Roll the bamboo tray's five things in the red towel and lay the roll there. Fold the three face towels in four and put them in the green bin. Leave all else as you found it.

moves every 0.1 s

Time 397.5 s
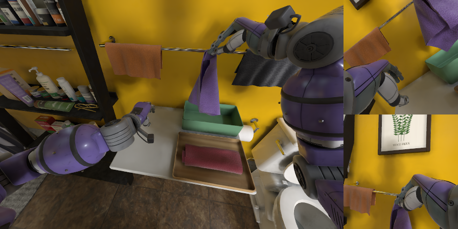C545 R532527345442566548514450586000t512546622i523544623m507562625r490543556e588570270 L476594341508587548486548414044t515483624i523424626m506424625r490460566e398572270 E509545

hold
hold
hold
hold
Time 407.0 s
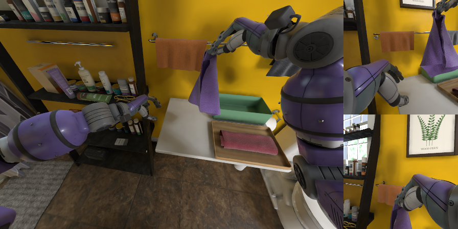C545 R528528346442566548514450586000t512546622i523544623m507562625r490543556e584571272 L481587342562576521486537408044t515483624i523424626m506424625r490460566e386563266 E509545

L508494500494506485500
L510494499495506485500
L511493499495506484500
L512493499494506484500
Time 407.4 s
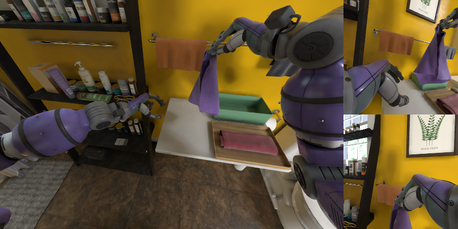C545 R528528346442566548514450586000t512546622i523544623m507562625r490543556e584571272 L486584341579561509485533407044t515483624i523424626m506424625r490460566e386562267 E509545

L511493500494505485500
L512493499494505485500
L512494499494505485500
L510495500495504487500
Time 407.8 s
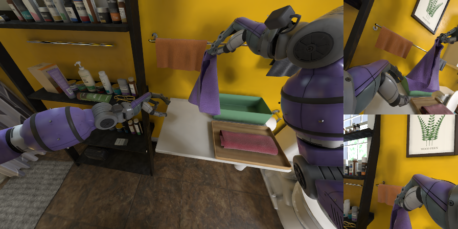C545 R528528346442566548514450586000t512546622i523544623m507562625r490543556e584571272 L491580341590543499485528405044t515483624i523424626m506424625r490460566e387558271 E509545

L507496500496503489500
L505497499497502492500
L503498499498501495500
hold
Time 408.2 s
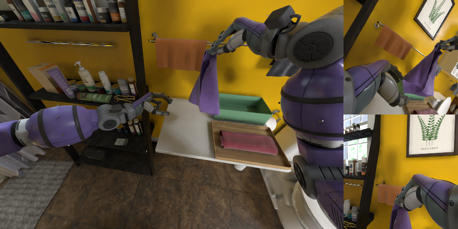C545 R528528346442566548514450586000t512546622i523544623m507562625r490543556e584571272 L493579340594533495486526404044t515483624i523424626m506424625r490460566e388553275 E509545

L501500500
hold
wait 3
L501501500499501499500t500497500i500503500m500503500
L503503500499501497500t500495500i500505500m500505500e503502503
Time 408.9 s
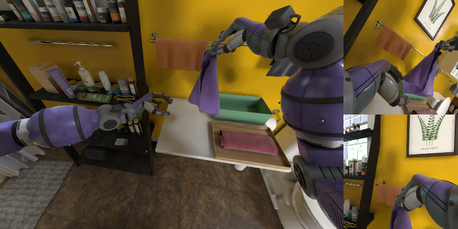C545 R528528346442566548514450586000t512546622i523544623m507562625r490543556e584571272 L493579340594532494485525404043t515482624i523424626m506424625r490460566e388553276 E509545

L505505501498502494500t500495500i500505500m500505500e506506505
L507508501496502491500t500496500i500504500m500504500e508507507
L510510501494503488500
L512512501494503486500t500493499i500504499m500504499r500499498
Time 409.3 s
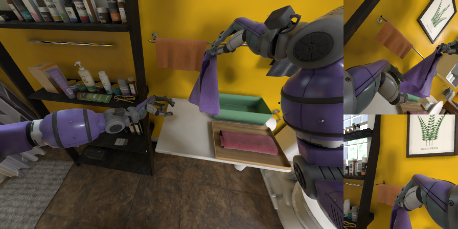C545 R528528346442566548514450586000t512546622i523544623m507562625r490543556e584571272 L497581340597520490485522404032t515477624i523430626m506430625r490460566e392556279 E509545

L513513501494503485500t499500500i500501500m500501500r500499500
L513514500493503485500t500496499i500503499m500503499r500500499
L513513500493503485500t500502500i500499500m500499500r500500501
L513513500493502485500
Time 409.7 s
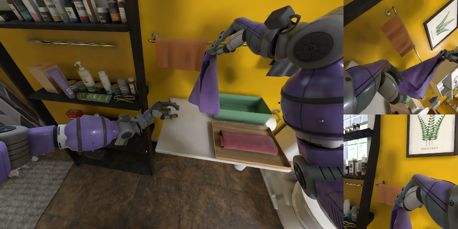C545 R528528346442566548514450586000t512546622i523544623m507562625r490543556e584571272 L502586340599497484485516403026t515474624i523433625m506432625r490460565e399563284 E509545

L514512501494502485500t500502501r500500501
L514511501494502485500
L516509500494502485500
L517507499494501486500
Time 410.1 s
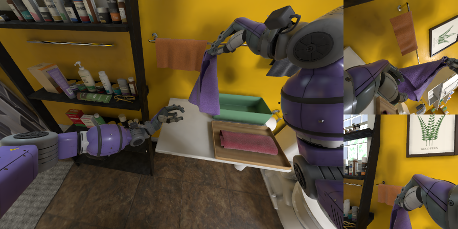C545 R528528346442566548514450586000t512546622i523544623m507562625r490543556e584571272 L508590341595474482484511402029t515476625i523431625m506431625r490460566e409572286 E509545

L518505499495501487500
L519503499495501487500
L520502499496501487500
L520501498496500487500
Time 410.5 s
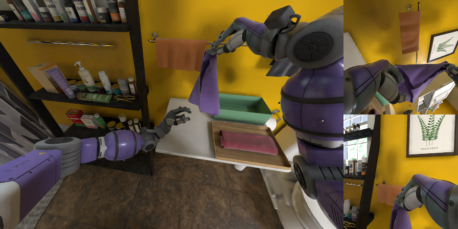C545 R528528346442566548514450586000t512546622i523544623m507562625r490543556e584571272 L515590340588455483484507402029t515476625i523431625m506431625r490460566e420579287 E509545

L518500498496500489500
L515498499497500492500e519507502
L513497499498500495500
L512495498499500497500
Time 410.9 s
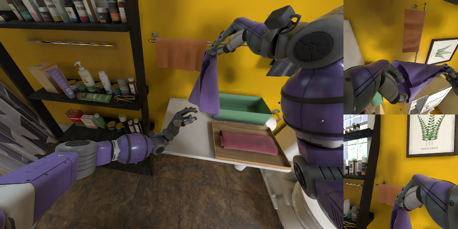C545 R528528346442566548514450586000t512546622i523544623m507562625r490543556e584571272 L522589340581444485485505401029t515476625i523431625m506431625r490460566e429583287 E509545

L511494498
L510493499
L509493499
L509493498
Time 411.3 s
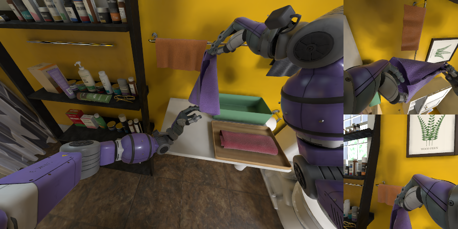C545 R528528346442566548514450586000t512546622i523544623m507562625r490543556e584571272 L526586339581443485485505401029t515476625i523431625m506431625r490460566e431584288 E509545

L510493498
L510493499
L509493499
L508493499
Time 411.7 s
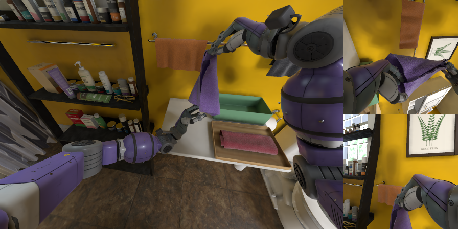C545 R528528346442566548514450586000t512546622i523544623m507562625r490543556e584571272 L530584338581443485485505401029t515476625i523431625m506431625r490460566e433584288 E509545

L508494499
L506496499
L505497499
L503498499
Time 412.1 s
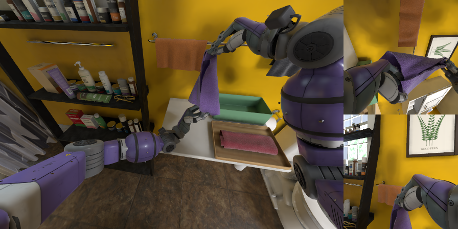C545 R528528346442566548514450586000t512546622i523544623m507562625r490543556e584571272 L533582338581443485485505401029t515476625i523431625m506431625r490460566e434584288 E509545

hold
hold
hold
Lt500494500i500503501m500504501
L500500500
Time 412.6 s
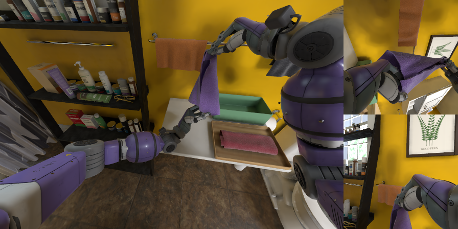C545 R528528346442566548514450586000t512546622i523544623m507562625r490543556e584571272 L533581338581443485485505401025t515473625i523432626m506433626r490460566e434584288 E509545

Lt500494500i500505500m500505500
L501500500t500495500i500507500m500506500
Lt500495500i500507500m500506500
Lt500495500i500506500m500506500
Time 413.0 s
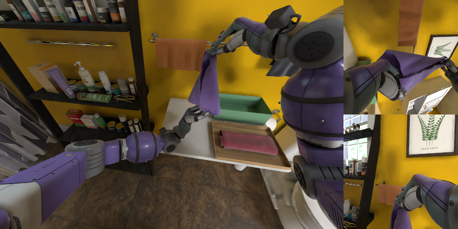C545 R528528346442566548514450586000t512546622i523544623m507562625r490543556e584571272 L534581338581443485485505401011t515466625i524440626m506440626r490460566e434584288 E509545

Lt500495500i500507500m500506500
Lt500495500i500507500m500506500
Lt500495500i500507500m500506500
Lt500495500i500507499m500506500
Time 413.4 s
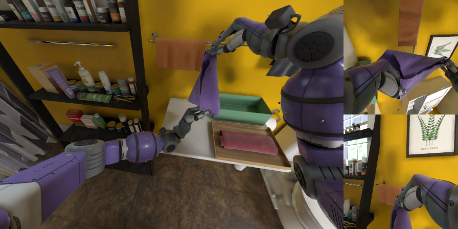C545 R528528346442566548514450586000t512546622i523544623m507562625r490543556e584571272 L534581338581443485485505401001t515462625i524447626m507446626r490460566e434584288 E509545

Lt500493499i500507498m500507499
Lt500492499m500507499
Lt500491497i498505498m499505497
Lt501483494i497508497m499508495r500500497
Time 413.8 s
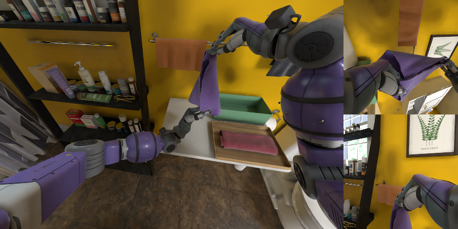C545 R528528346442566548514450586000t512546622i523544623m507562625r490543556e584571272 L534581338581443485485505401000t515463626i524451625m507449627r490460566e434584288 E509545

Lt502476492i496511496m498511494
Lt502475491m498511494r500500497
Lr500500497
L501501499r500500497
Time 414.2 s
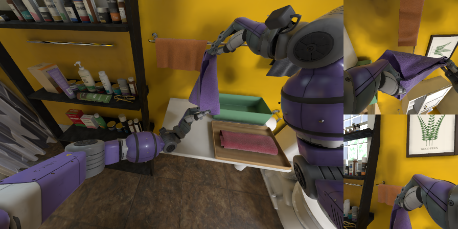C545 R528528346442566548514450586000t512546622i523544623m507562625r490543556e584571272 L534581338581443485485505401000t515461626i525451625m504451626r490459562e434584288 E509545

L502501499r500500497
L503501499r500500497
hold
L502501499r500499497
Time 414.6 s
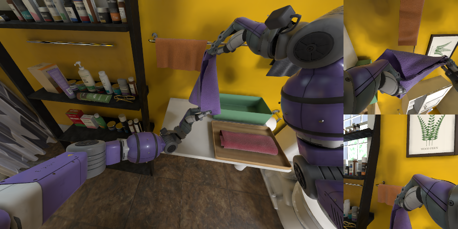C545 R528528346442566548514450586000t512546622i523544623m507562625r490543556e584571272 L534582338581443485485505401000t515461626i525451625m503451626r490459559e435584288 E509545

hold
hold
Lr500499499
hold
Lr500499499
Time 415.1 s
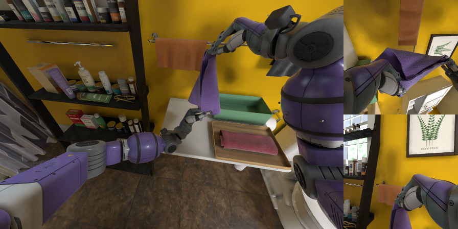C545 R528528346442566548514450586000t512546622i523544623m507562625r490543556e584571272 L535582337581443485485505401000t515461626i525451625m503451626r490458556e435584288 E509545

hold
hold
hold
hold
hold
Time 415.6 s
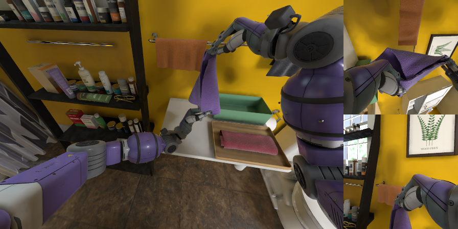C545 R528528346442566548514450586000t512546622i523544623m507562625r490543556e584571272 L535582337581443485485505401000t515461626i525451625m503451626r490457555e435584288 E509545

hold
hold
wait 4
L497500500500500501500t502475490i496512495m502510494
R500501499500501499500 L494500500501500503500
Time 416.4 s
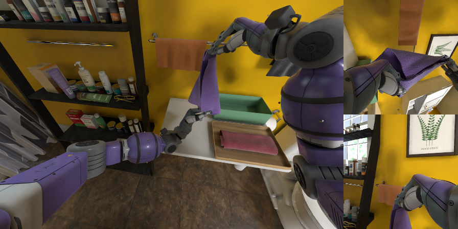C545 R528528346442566548514450586000t512546622i523544623m507562625r490543556e584571272 L534582337581443485485505401000t515461626i526451625m505451626r490457555e435584288 E509545

R500503499499502499500 L490499500502500506500
R501504498499503499500 L486498500502500508500t501475490
R501505498499503498500 L481498500503499511500
R501505497499503497500 L478498499504499513500e467482501
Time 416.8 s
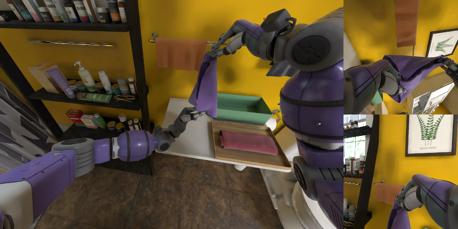C545 R529530346445568549516451586000t512547622i523544623m507562625r490543556e584571271 L529582337587454484485506401000t516461626i527452625m508451626r490457555e426581288 E509545

R501506497498504497500 L476497499504499514500
R502506497498505497500 L475497500504499515500
R502507497498505497500 L475497500505499515500
R501507497498504497500 L477497500505499515500
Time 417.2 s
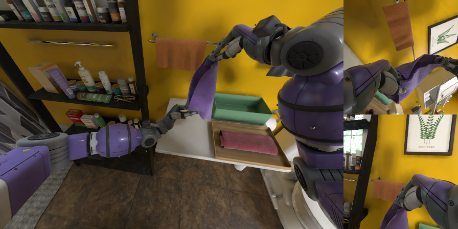C545 R530533345451571551519452586000t512547622i523544623m507562625r490543556e585571271 L519582337595474483485509401000t516461626i527452625m508451626r490457555e412573287 E509545

R502508497498505497500 L477496501504499515500
R502508497498505497500 L478494501504499514500
R502509496498505497500 L479493502505499514500
R502511496497506497500 L480491503506498515500
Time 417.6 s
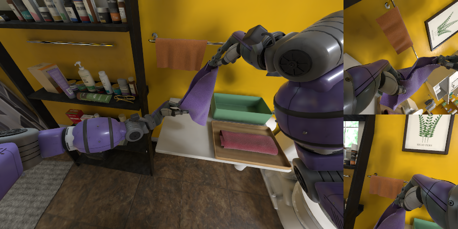C545 R531537343458575552523454586000t512547622i523544623m507562625r490543556e585572271 L510580337599496485485512402000t516461626i527452625m508451625r490457555e400564284 E509545

R503511497497507497500 L481491503505498514500
R502511497497506497500 L482491504505498514500
R503511496497506497500 L482491504505498515500
R503511496497506498500 L481490504505498515500
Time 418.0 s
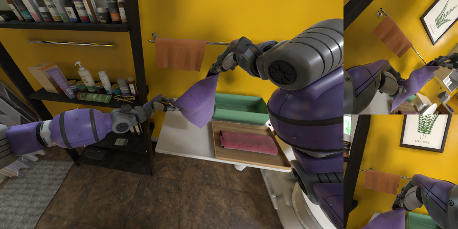C545 R532541342466578552529456585000t512547622i523544623m507562625r490543556e584572271 L502577339598518488485516402000t516461626i527452625m508451625r490457555e393557280 E509545

R503511496497507498500 L482489503505498514500
R502512497497507497500 L483490503506498514500
R502512497497506497500 L485489503506497514500
R502512497496506498500 L486488504505497514500
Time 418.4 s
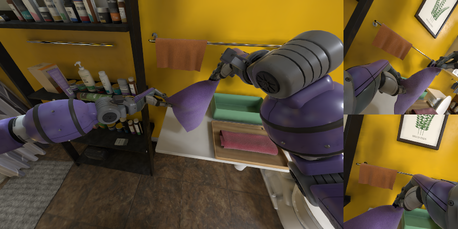C545 R534547340474582552536459584000t512547622i523544623m507562625r490543556e583573271 L494573341592539494485521403000t516461626i527452625m508451625r490457555e388554275 E509545

R501512497496507498500 L488486504505497514500
R501512497497507498500 L490483504506497514500
R501514497497507498500 L491484504506496514500
R502514497496507498500 L491483504506496514500m497510495
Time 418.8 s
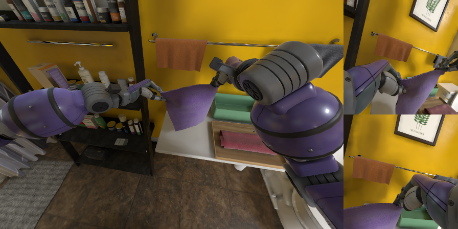C545 R535552339481585550543462582000t512547622i523544623m507562625r490543556e581575271 L489568343582557502485525404000t516461626i527452625m508452625r490457555e386551274 E509545

R501513498496507498500 L491483503505496514500
R501512498497506498500 L492483503505496513500
R501511498497505499500 L493486503505497511500
R501509498497505499500 L495489502504497509500
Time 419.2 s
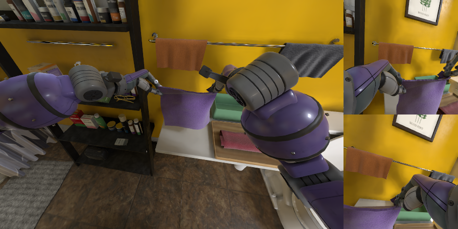C545 R535557338487587547549465579000t513547622i523544623m507562625r490543556e579576271 L486562344570570511485529406000t516461626i527452625m505452625r490457555e386547275 E509545

R501507499498504499500 L496492502503498507500
R501504499 L497495502502499504500
hold
L499499500500500501500
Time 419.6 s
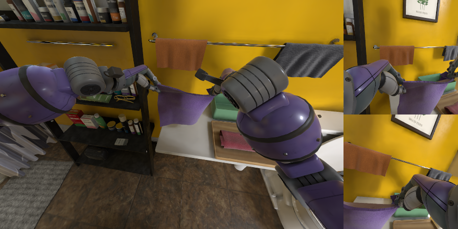C545 R535559337489588546552466578000t514547622i524544623m506562625r490543556e578576272 L484560345565575515485531406000t516461626i527452625m505452625r490457555e386546276 E509545

hold
hold
hold
hold
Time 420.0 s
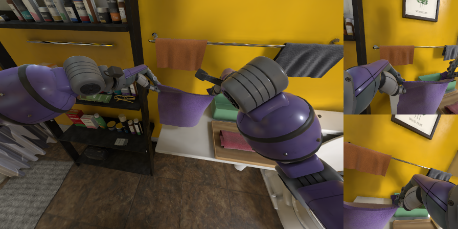C545 R535559337489588546552466578000t514547622i524544623m506562625r490543556e578576272 L484560345564575514485531406000t516461626i527452625m505452625r490457555e386546276 E509545

hold
hold
hold
hold
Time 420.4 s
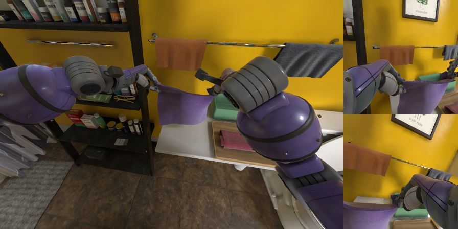C545 R535559337489588546552466578000t514547622i524544623m506562625r490543556e578576272 L484560345564575514485531406000t516461626i527452625m505452625r490457555e386546276 E509545

hold
hold
hold
hold
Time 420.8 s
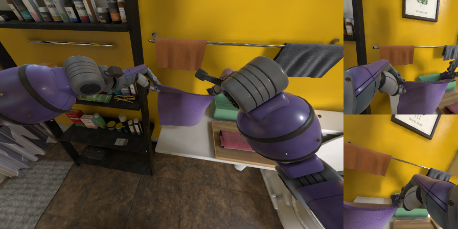C545 R535559337489588546552466578000t514547622i524544623m506562625r490543556e578576272 L484560345564575514485531406000t516461626i527452625m505452625r490457555e386546276 E509545

hold
hold
hold
hold
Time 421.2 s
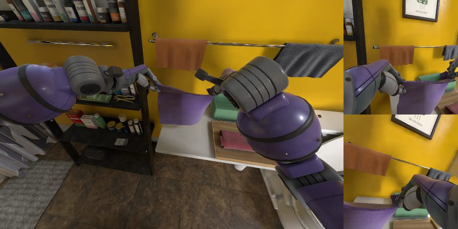C545 R535559337489588546552466578000t514547622i524544623m506562625r490543556e578576272 L484560345564575514485531406000t516461626i527452625m505452625r490457555e386546276 E509545

hold
hold
hold
hold
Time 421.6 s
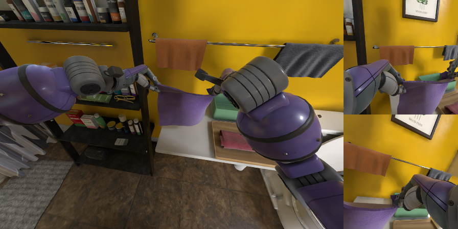C545 R535559337489588546552466578000t514547622i524544623m506562625r490543556e578576272 L484560345564575514485531406000t516461626i527452625m505452625r490457555e386546276 E509545

hold
hold
hold
hold
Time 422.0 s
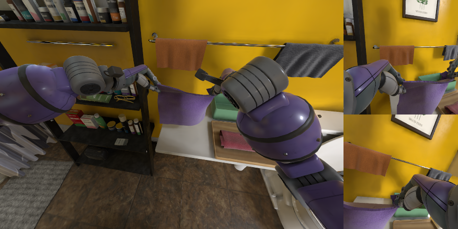C545 R535559337489588546552466578000t514547622i524544623m506562625r490543556e578576272 L484560345564575514485531406000t516461626i527452625m505452625r490457555e386546276 E509545

hold
hold
hold
hold
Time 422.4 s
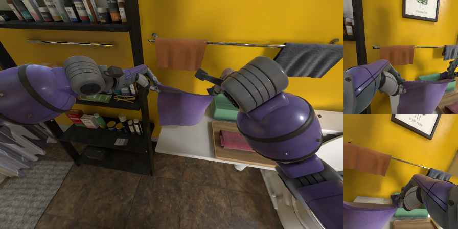C545 R535559337489588546552466578000t514547622i524544623m506562625r490543556e578576272 L484560345564575514485531406000t516461626i527452625m505452625r490457555e386546276 E509545

hold
hold
hold
hold
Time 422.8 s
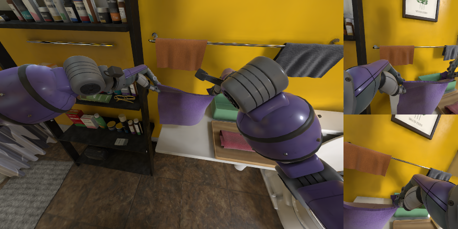C545 R535559337489588546552466578000t514547622i524544623m506562625r490543556e578576272 L484560345564575514485531406000t516461626i527452625m505452625r490457555e386546276 E509545

hold
hold
hold
hold
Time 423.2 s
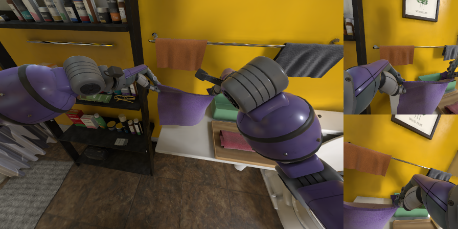C545 R535559337489588546552466578000t514547622i524544623m506562625r490543556e578576272 L484560345564575514485531406000t516461626i527452625m505452625r490457555e386546276 E509545

hold
hold
hold
hold
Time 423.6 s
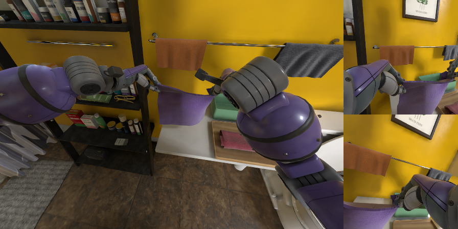C545 R535559337489588546552466578000t514547622i524544623m506562625r490543556e578576272 L484560345564575514485531406000t516461626i527452625m505452625r490457555e386546276 E509545

hold
hold
hold
R501501503 L500501503
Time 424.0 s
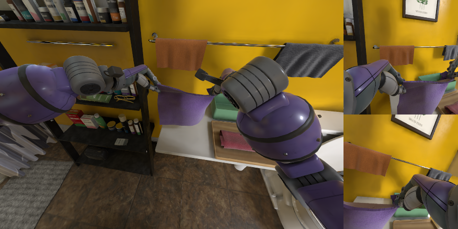C545 R535559337489588546552466578000t514547622i524544623m506562625r490543556e578576272 L484560345564575514485531406000t516461626i527452625m505452625r490457555e386546276 E509545

R501502506500500499500e503498500 L499502506501500499500
R500505512501500499500e503498500 L499504511502500499500
R500507516502500498500 L499507517503500499500
R501509521503500498500 L499509522504500499500
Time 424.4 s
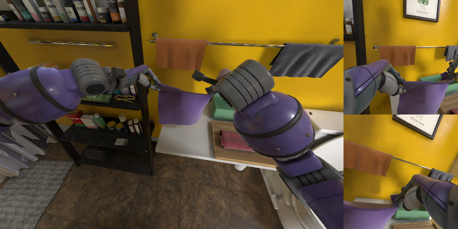C545 R535562343491588547551463577000t514547622i524544623m506562625r490543556e579576272 L484562351565574517485534407000t516461626i527452625m505452625r490457555e387547277 E509545

R501509525503500498500 L499511525504500499500
R500511528503500498500 L499512528505500500500
R500511528504500498500 L499512529505500499500
R500511528504500498500 L498512529505499499500
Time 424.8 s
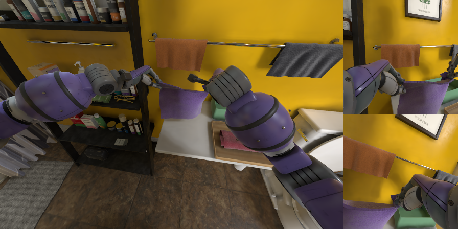C545 R535566354494586551550459576000t514547622i524544623m506562625r490543556e577577272 L484566362566572521485540410000t516461626i527452625m505452625r490457555e391551281 E509545

R500511527504500498500 L498512528505499499500
R501512526504500497500e498499502 L498512526506500499500
R500514524504500497500 L498514525506500499500
R500515521505500497500 L498516522505500499500
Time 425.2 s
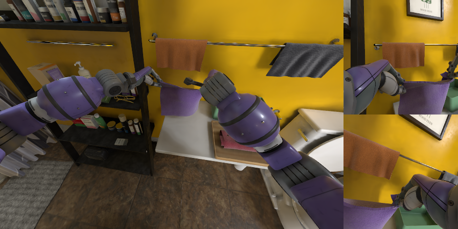C545 R535571365497583555549453573000t514548622i524544624m506562625r490543556e575577273 L484571373566570527486547413000t516461626i527452625m505452625r490457555e396554285 E509545

R500518519505500497500 L498520519505499499500
R500521515505500497500 L498521515506499499500
R500522512505500497500 L498523512506500499500
R500522506504500497500 L497523507505500499500
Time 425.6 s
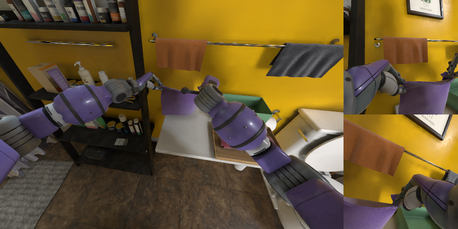C545 R535580371500579561547446570000t514548622i524544624m506562625r490543556e573580272 L483580379567567532487554417000t516461626i527452625m505452625r490457555e400559286 E509545

R499523501503500497500 L497523501505500499500
R498522495503500498500e502509490 L496522495505500499500
R498522489502500498500 L496523490504500499500
R499522486502500498500 L496522486504500499500
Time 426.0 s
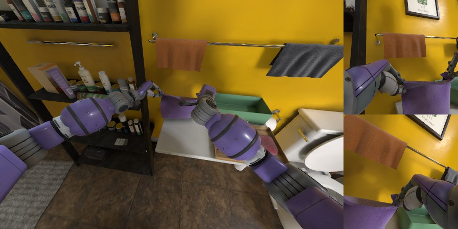C545 R534589368503577563545442568000t514548622i524544624m506562625r490543556e573584268 L483589377568564536487559420000t516461626i527452625m505452625r490457555e401567283 E509545

R499523484501501498500 L496523484504499499500
R499523484501501498500 L496523483504499499500
R499522484501501498500 L496522483503500499500
R498522484501501498500 L496522484503500500500
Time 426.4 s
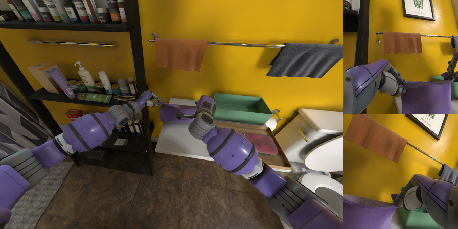C545 R533598362505576565544440567000t514548622i524544624m506562625r490543556e573589262 L481598370568562539488563423000t516461626i527452625m505452625r490457555e401577274 E509545

R498522483501501498500e503509486 L496523483503500500500
R499521482501501498500e504508487 L496522482503500499500
R499521482 L496520481503500499500
R498520481500501498500 L496520480503500499500
